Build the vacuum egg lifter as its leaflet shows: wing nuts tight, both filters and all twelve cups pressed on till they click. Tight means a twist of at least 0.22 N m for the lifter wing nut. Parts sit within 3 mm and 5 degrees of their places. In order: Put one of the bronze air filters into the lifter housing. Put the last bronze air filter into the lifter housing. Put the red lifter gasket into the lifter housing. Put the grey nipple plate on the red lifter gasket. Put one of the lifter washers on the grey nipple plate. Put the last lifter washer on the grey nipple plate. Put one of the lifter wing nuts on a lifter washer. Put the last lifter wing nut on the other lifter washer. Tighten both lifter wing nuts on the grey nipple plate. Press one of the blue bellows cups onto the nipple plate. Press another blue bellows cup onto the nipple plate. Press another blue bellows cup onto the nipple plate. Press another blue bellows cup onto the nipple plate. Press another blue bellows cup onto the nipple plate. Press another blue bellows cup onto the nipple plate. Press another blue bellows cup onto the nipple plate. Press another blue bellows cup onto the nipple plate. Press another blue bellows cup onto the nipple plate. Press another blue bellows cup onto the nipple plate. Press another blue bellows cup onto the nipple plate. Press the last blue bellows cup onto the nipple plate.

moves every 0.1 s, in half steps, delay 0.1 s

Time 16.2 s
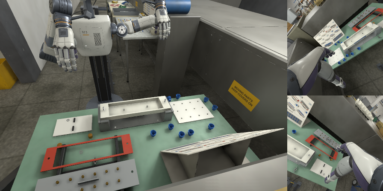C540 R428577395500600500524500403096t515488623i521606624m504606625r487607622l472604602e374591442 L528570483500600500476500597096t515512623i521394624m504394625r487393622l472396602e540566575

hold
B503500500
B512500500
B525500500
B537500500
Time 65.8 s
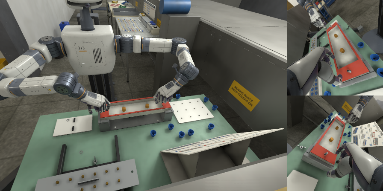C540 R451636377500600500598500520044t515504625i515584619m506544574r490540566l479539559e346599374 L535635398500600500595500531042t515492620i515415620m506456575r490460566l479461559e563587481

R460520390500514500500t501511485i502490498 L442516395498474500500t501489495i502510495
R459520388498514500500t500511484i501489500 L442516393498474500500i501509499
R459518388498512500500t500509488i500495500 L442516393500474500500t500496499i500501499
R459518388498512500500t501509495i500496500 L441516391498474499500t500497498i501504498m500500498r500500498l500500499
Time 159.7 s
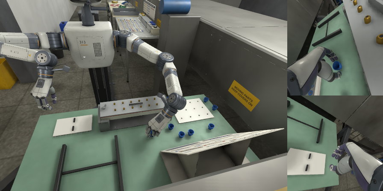C540 R391629378501600501485501401026t515527625i524567625m506568625r490540566l479539560e313567412 L523662365499600500583501556042t515482624i524425626m507425625r490460566l479461559e540603455

Lt500488500i500513500m500512500
Lt500490500i500507500m500505500
Lt501494499i499504499m500502499
Lt502481494i498510496m499507496r500500498l500500498
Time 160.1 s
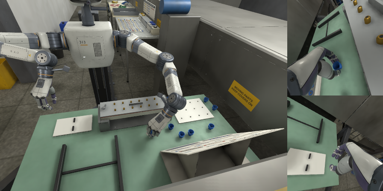C540 R391629378501600501485501401026t515527625i524567625m506568625r490540566l479539560e313567412 L523662365499600499583501556025t515474625i524435627m507434626r490460566l479461559e540603455

Lt504470488i497516494m499514494r500500497l501500497
Lt504468486i498517493m499515493r500500497
L500498500t504468487i498520494m499516494r500500497l501499497
L500488500t503470487i497520493r500500497
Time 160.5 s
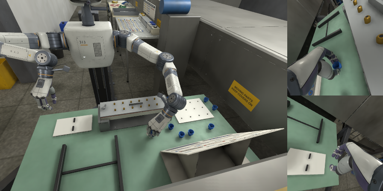C540 R391629378501600501485501401026t515527625i524567625m506568625r490540566l479539560e313567412 L523662365499600500583501556019t516470624i524436625m506436624r490460563l479461557e540603455

L498472500r500500497l500500498
L494446501r500500497l500500498
L487424505
L472408511i498519493r500499497l500499498
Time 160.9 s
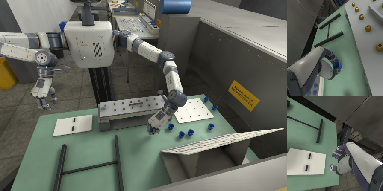C540 R391629378501600501485501401026t515527625i524567625m506568625r490540566l479539560e313567412 L522655365499600499583501556018t516470624i523436626m505437624r490460559l479460554e541601456

L457406518e518454516
L436414525
L423428531t502470488r499499499l500499499
L409448534
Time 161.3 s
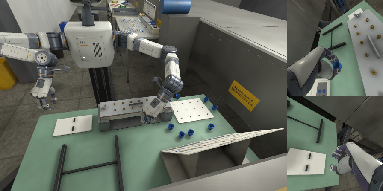C540 R391629378501600501485501401026t515527625i524567625m506568625r490540566l479539560e313567412 L515639368500600499583501556018t516470624i524436626m505437625r490459557l479459552e544593460

L405462535
L400472536t501470487r500499499
L398478539e502480500
L396480539
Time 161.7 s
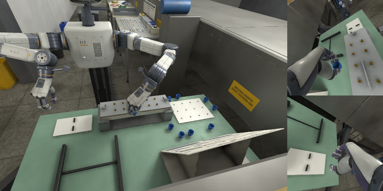C540 R391629378501600501485501401026t515527625i524567625m506568625r490540566l479539560e313567412 L493630376500600499583501556018t515470624i524437626m505437625r490458556l478458551e546589462

L398482539
L404486537t501477492i498515495m501510496r500499499l500500499
L419492532t501479493i498514495m501509496
L449506520
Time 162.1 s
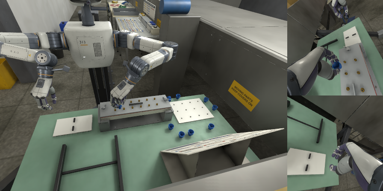C540 R391629378501600501485501401026t515527625i524567625m506568625r490540566l479539560e313567412 L476627382500600499583501556018t514470624i524437626m505437625r490457556l478458551e545586460

L479520507
L498520500
hold
hold
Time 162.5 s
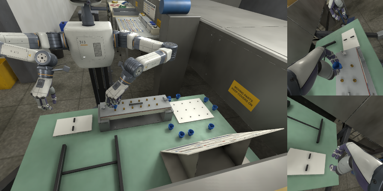C540 R391629378500600501485501401026t515527625i524567625m506568625r490540566l479539560e313567412 L470630385500600500583501556019t513471624i524437625m506436625r490457555l478458550e544587459

hold
L500506498t503476491m500510496
L499512494t504474491i497514495m500511496
L498516492i497515495
L499514494
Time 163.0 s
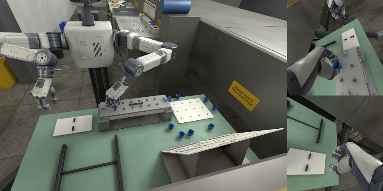C540 R391629378501600501485501401026t515527625i524567625m506568625r490540566l479539560e313567412 L469631384499600500583501556019t513471624i524437625m507436625r490457555l478458550e543588458

L500514498
L500516500
L500516500t504470488i498517494m499513494
Lt505467486i497519493m499515494
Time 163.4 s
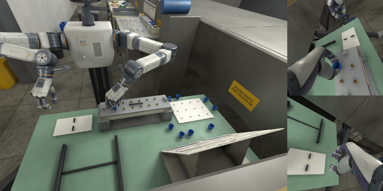C540 R391629378501600501485501401026t515527625i524567625m506568625r490540566l479539560e313567412 L469632384499600499583501556019t514471624i523437625m507437625r490457555l478458550e543588458

Lt505465485i497520492m499515493
Lt506463483m499516492
Lt505464484m499515493
L500506500t506461482i495522491m499517492
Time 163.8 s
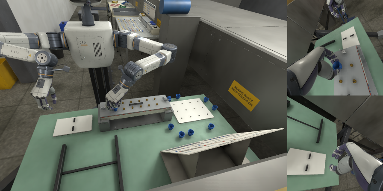C540 R391629378501600501485501401026t515527625i524567625m506568625r490540566l479539560e313567412 L469634384499600499583501556020t514472624i525436626m506437625r490457555l478458550e543589458

L500512500t506464484i495521492m500515493e500498500
L500518500t507460481i496523491m500517492
L500524500
L500528500
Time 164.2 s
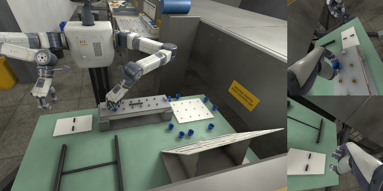C540 R391629378501600501485501401026t515527625i524567625m506568625r490540566l479539560e313566412 L469634384499600499583501556021t514473624i523436626m505437625r490457555l478458550e543589458

Lm500516493
Li496522491m500517492
hold
hold
L500508502t503478493i498511497m499508497
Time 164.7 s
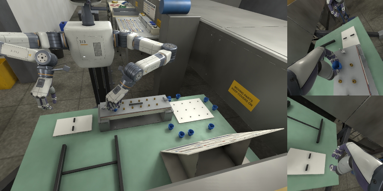C540 R391629379501600501485501401026t515527625i524567625m506568625r490540566l479539560e313566412 L469635383499600498583502556020t513473624i524437625m506438623r490457555l478458550e543589458

L500500502t500499500i500499500m500500501
L500498500t500502500i500498500m500498500
Lt500503500i500496500m500496500
Lt501508499i500490500m500490500r500501502l500501501
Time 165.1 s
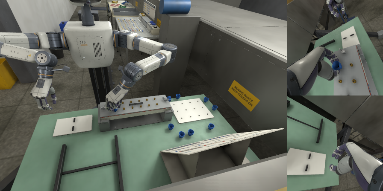C540 R391629378501600501485501401026t515527625i524567625m506568625r490540566l479539560e313567412 L469635383499600500583501556025t513475624i525435626m506436624r490457555l478458550e543589458

Lt502507500i499491500m500489501r500502506l500501503
Lt502504500i499495500m500494501r500501504l501502506
Lt501499501r500503504l501500504
L500492500t501501500i500498499m500499500r500501505l501500502
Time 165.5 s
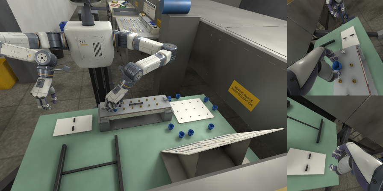C540 R391629378501600501485501401026t515527625i524567625m506568625r490540566l479539560e313566412 L469635384499600500583501556041t514482624i524426626m506426625r490459560l478460554e543589458

L500478500i500498500l500500502
L506458501500498500500t500501500r500499503
L518436498500496500500r500500502
L546438495500490500500m500499501l500500502e510470518
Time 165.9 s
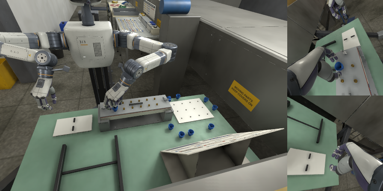C540 R391629378501600501485501401026t515527625i524567625m506568625r490540566l479539560e313566412 L470630384499600500583501556043t515482624i524424626m506425625r490460565l478460557e543587458

L579460494502484500500e521480536
L603492494502480500500e528498549
L613510492500480500500l501501501e526506549
L613518490500480500500
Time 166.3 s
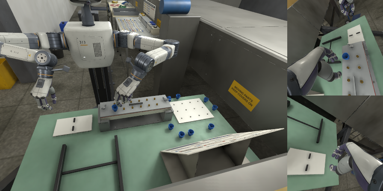C540 R391629378501600501485501401026t515527625i524567625m506568625r490540566l479539560e313567412 L483623383500600500577500564043t515482625i524424626m506424626r490460566l478460559e547584464

L613524492500478498500
L613520492500478498500
L613522492500478500500
L611522490500480500500
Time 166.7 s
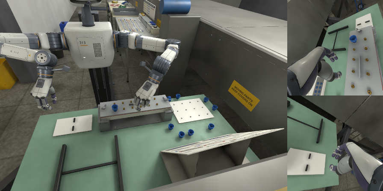C540 R391629378501600501485501401026t515527625i524567625m506568625r490540566l479539560e313567412 L508627381500600500566500575043t515482625i524424626m506424626r490460566l479461559e551586474

L611522490502480500500e509504522
L611522490501480498500e506500517
L613524492500478498500e505502513
L605536494500480498500
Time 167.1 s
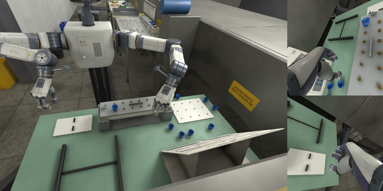C540 R391629378501600501485501401026t515527625i524567625m506568625r490540566l479539560e313567412 L528631379500600500556500583043t515482625i524424626m506424626r490460566l479461559e553588478

L597554493500482500500
L575572495500486500500
L546584495500490498500
L522578497
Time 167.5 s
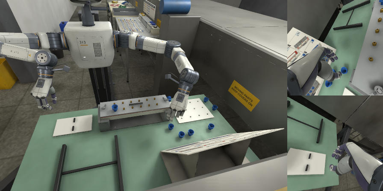C540 R391629378501600501485501401026t515527625i524567625m506568625r490540566l479539560e313567412 L547641378499600500545500589043t515482625i524424626m506424626r490460566l479461559e553591479

L508560498
L500534500
L498516500
hold
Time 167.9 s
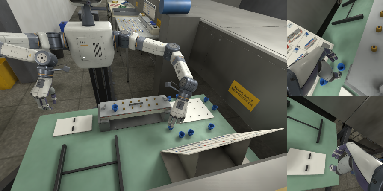C540 R391629378501600501485501401026t515527625i524567625m506568625r490540566l479539560e313567412 L549653378500600500544500590043t515482625i524424626m506424626r490460566l479461559e552596478

hold
hold
L500508498
L500520498500500502500
L500530498e497506495
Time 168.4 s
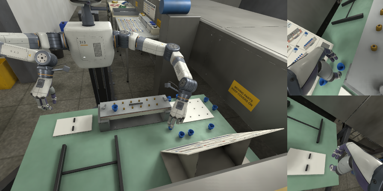C540 R391629378501600501485501401026t515527625i524567625m506568625r490540566l479539560e313567412 L549655377500600500544500590043t515482625i524424626m506424626r490460566l479461559e552596478

L501536498e496508493
L500534498498500500500e498506499
L500528500e498510500
L500514500
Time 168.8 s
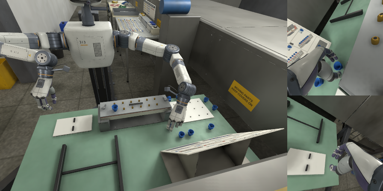C540 R391629378501600501485501401026t515527625i524567625m506568625r490540566l479539560e313567412 L549661377500600500544500590043t515482625i524424626m506424626r490460566l479461559e552598477

hold
L500502500
Lt500493500i500507500m500507500
Lt500487500i500513500m500513500
Lt500488500i500513500m500513500
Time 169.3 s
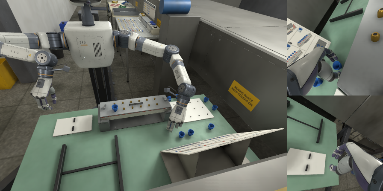C540 R391629378501600501485501401026t515527625i524567625m506568625r490540566l479539560e313567412 L549662377500600500544500590040t515481625i524426626m506425626r490460566l479461559e552599477

Lt501497499i500503499m500502499
Lt502485495i499506497m500506496r500499498l500500499
Lt503472490i498511496m500511494r500500497l500500497
L500498500t503468487i497515495m500515494r500500497l501500497
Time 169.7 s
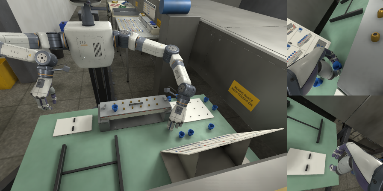C540 R391629378501600501485501401026t515527625i524567625m506568625r490540566l479539560e313567412 L549662377500600500544501590024t515473624i524434625m506434625r490460565l479461559e552599477

L498486500i497515495r500500497
L498470500i498517494m499516493r500500497l501499498
L494446501t503473489r500500497l500500498
L486424503r500500497l500500498
